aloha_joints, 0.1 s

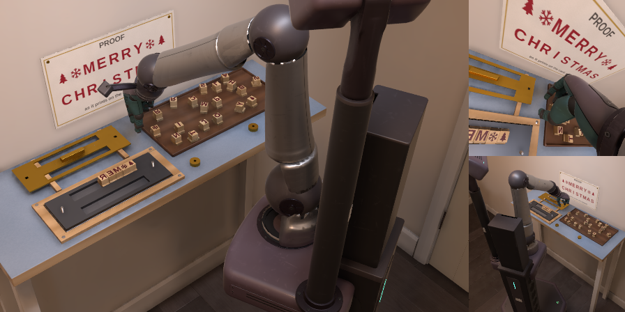R joints -16 9 -26 116 -30 26 57, 498 -95 76, 3 5 -100, 76 -65 -1, 13, tips 15 27 124, 15 66 126, 6 43 74, -10 40 66, -21 39 60. Torso joints 567. Base. Camera -205 874 1013, 31 -68 -66, -90 -43 2
[-0.288, 0.149, -0.449, 2.028, -0.523, 0.454, 0.998, 0.13, 0.015, 0.027, 0.124, 0.015, 0.066, 0.126, 0.006, 0.043, 0.074, -0.010, 0.040, 0.066, -0.021, 0.039, 0.060, 0.567, 0.000, 0.000, 0.000]

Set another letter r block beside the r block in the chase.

[-0.105, 0.218, -0.473, 1.963, -0.378, 0.408, 0.845, 0.13, 0.015, 0.027, 0.124, 0.015, 0.066, 0.126, 0.006, 0.044, 0.073, -0.010, 0.040, 0.066, -0.021, 0.039, 0.060, 0.567, 0.000, 0.000, 0.000]
